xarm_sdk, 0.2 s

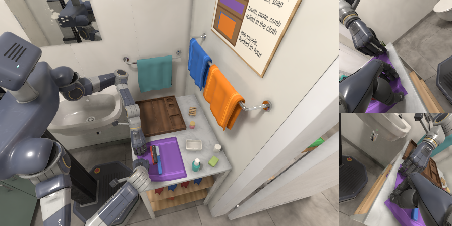R 348 -181 35, 0 0 -100, 0 100 0, 0, tips 14 42 125, 20 48 125, 4 49 126, -12 47 122, -28 49 110. L 349 -30 15, 0 0 -100, 0 100 0, 38, tips 15 -18 125, 21 -72 126, 4 -71 125, -13 -71 122, -28 -73 109. Base. Camera 429 -530 850, 15 66 -74, 97 -23 -1
right.set_servo_cartesian([348.2, -181.4, 34.9, -179.8, -0.1, -179.9])
right.set_gripper_position(0)
right.move_thumb(13.7, 41.9, 125.0)
right.move_index(20.0, 48.4, 124.9)
right.move_middle(3.9, 48.6, 126.0)
right.move_ring(-12.5, 47.1, 121.5)
right.move_little(-28.0, 49.4, 109.5)
left.set_servo_cartesian([349.1, -29.7, 14.9, -180.0, -0.1, -179.8])
left.set_gripper_position(336)
left.move_thumb(14.8, -18.2, 124.9)
left.move_index(21.3, -71.7, 125.5)
left.move_middle(4.3, -70.6, 125.2)
left.move_ring(-12.7, -71.1, 121.6)
left.move_little(-27.5, -72.8, 109.2)
base.move(0.0, 0.0, 0.0)

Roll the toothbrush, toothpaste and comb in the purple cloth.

right.set_servo_cartesian([348.4, -181.7, 34.9, -179.8, -0.1, -179.9])
right.set_gripper_position(4)
right.move_thumb(16.5, 62.2, 116.9)
right.move_index(19.5, 38.7, 120.8)
right.move_middle(4.8, 42.8, 122.6)
right.move_ring(-12.5, 46.4, 121.5)
right.move_little(-28.0, 49.3, 109.5)
left.set_servo_cartesian([349.2, -30.7, 12.5, -180.1, -0.1, -179.9])
left.set_gripper_position(242)
left.move_thumb(14.8, -25.2, 124.9)
left.move_index(21.3, -65.7, 125.5)
left.move_middle(4.3, -65.6, 125.2)
left.move_ring(-12.7, -66.1, 121.6)
left.move_little(-27.5, -67.8, 109.2)
